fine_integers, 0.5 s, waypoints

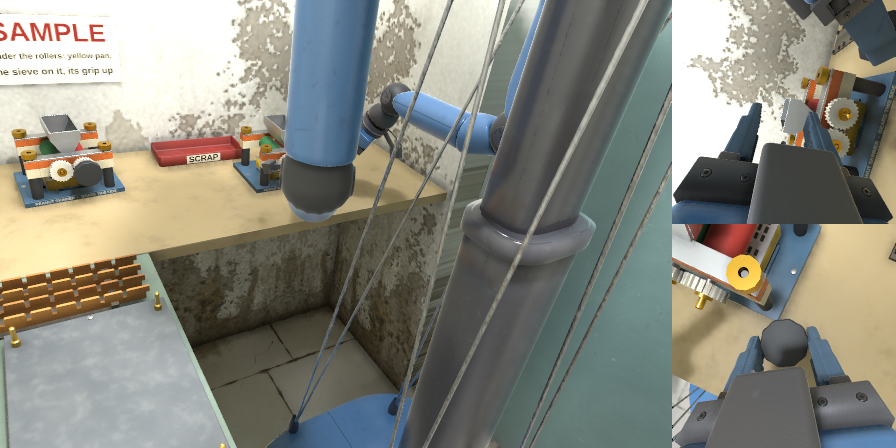R 505 -127 71, 44 25 -86, 57 -82 5, 53. L 487 0 157, 91 -41 2, 0 -5 -100, 52. Base. Camera -438 544 572, 70 -50 -51, -52 -85 12
50500,-12677,7057,-27915,-8880,-7847,5320,48691,-11,15744,-10040,14841,-15636,5181,0,0,0

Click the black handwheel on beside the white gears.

47298,-8322,7021,-24999,-16743,-14748,4369,50552,1279,20360,-10240,14538,-15608,5181,2,3,1
